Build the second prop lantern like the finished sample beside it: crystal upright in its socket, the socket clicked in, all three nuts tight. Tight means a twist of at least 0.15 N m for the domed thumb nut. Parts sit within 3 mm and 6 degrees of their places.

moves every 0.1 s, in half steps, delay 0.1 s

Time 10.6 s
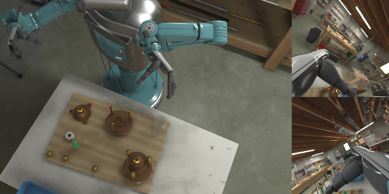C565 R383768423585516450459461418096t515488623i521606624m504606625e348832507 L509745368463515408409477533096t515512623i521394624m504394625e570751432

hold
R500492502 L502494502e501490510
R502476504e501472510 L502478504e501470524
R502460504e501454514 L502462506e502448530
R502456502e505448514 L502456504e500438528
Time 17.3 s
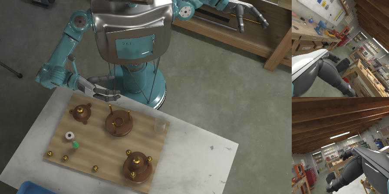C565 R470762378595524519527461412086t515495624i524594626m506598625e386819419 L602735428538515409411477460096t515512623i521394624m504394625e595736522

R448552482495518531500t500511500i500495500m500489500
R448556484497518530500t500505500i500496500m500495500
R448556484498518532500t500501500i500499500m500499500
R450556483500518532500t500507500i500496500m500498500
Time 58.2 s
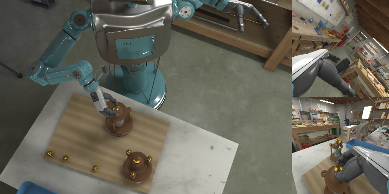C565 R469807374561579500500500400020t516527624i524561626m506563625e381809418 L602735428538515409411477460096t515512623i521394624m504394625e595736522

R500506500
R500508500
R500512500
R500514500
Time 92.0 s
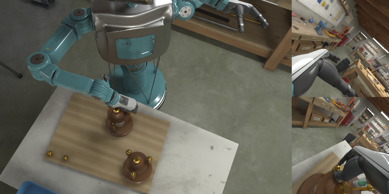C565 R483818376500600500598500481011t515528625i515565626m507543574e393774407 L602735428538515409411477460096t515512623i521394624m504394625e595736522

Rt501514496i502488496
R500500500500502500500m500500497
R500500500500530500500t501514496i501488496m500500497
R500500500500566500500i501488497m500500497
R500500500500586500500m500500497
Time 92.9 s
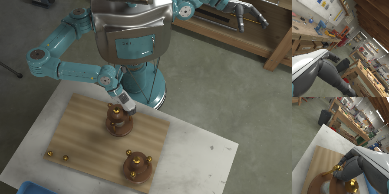C565 R483818376500600500560500420009t515530624i515564625m507544567e395767407 L602735428538515409411477460096t515512623i521394624m504394625e595736522

R500500498500614500500m500500497e596472479
R500500498500614500500e603466487
R498500498500614500500e604472492
R498500500500610502500m500501499e603464505
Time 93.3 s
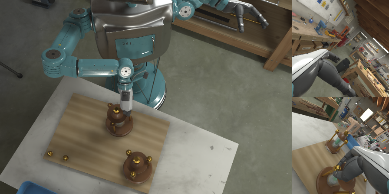C565 R482818376500600500472501404009t515529624i515564625m507544563e419759403 L602735428538515409411477460096t515512623i521394624m504394625e594736522

R498500500498574502500e574468510
hold
hold
hold
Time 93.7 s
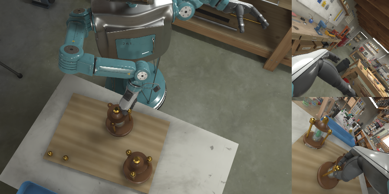C565 R482818376500600499435499424010t515529624i515563625m507545563e428755404 L602735428538515409411477460096t515512623i521394624m504394625e595736522

Rt501511497i501492497
R498500498502498500500t500504499i500497499
R498500498502492500500t500499500i500501500
R500500498500480500500t500499500
R500502500500444498500t500499500i500502500
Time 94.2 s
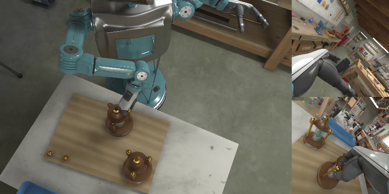C565 R482818376499600500436500423012t515527625i515564625m507545563e428755404 L602735428538515409411477460096t515512623i521394624m504394625e595736522

R500502500502410498500t500499500i500503500e420502505
R500500500502392500500t500498500i500503500
R500500500500388500500e395518514
R500500502500388498500
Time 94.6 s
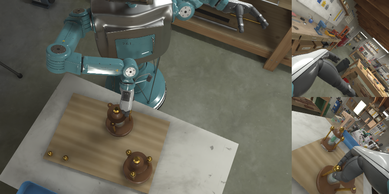C565 R482818376499600500497500400015t515525625i515567625m507545563e408757406 L602735428538515408411477460096t515512623i521394624m504394625e595736522

R500500502502390498500i500501500m500499504
R502500500502396498500m500498507e433536515
R502498500500404498500m499499509
R502498500500408498500
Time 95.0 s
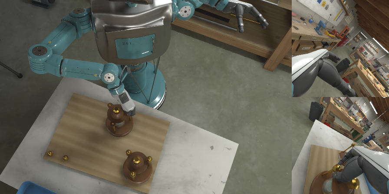C565 R482818376499600500561501421016t515525625i515568625m507543566e396763408 L602735428538515409411477460096t515512623i521394624m504394625e595736522

R500500500500410498500m499501504
R500500500500420498500m500500502e502554486
R502500500500450498500m500500502
hold
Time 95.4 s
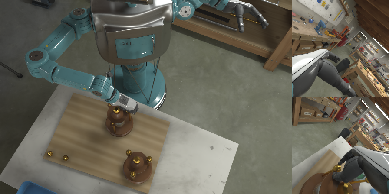C565 R482818376500600500596500473016t515525625i515569625m506543573e392772408 L602735428538515409411477460096t515512623i521394624m504394625e595736522

R500498500m500501501
hold
Rt500504500i500498500
Rt500506500i500496500
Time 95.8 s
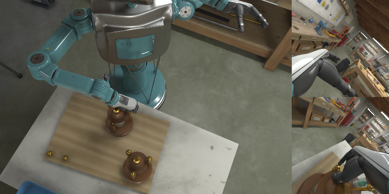C565 R483818376500600500598500481016t516525625i515569625m506544574e393774407 L602735428538515409411477460096t515512623i521394624m504394625e594736522

hold
Rt500505500i500496500
Rt500501499i499500500
Rt500506498i501495499m500500499
Rt500511497i501490497m500500497
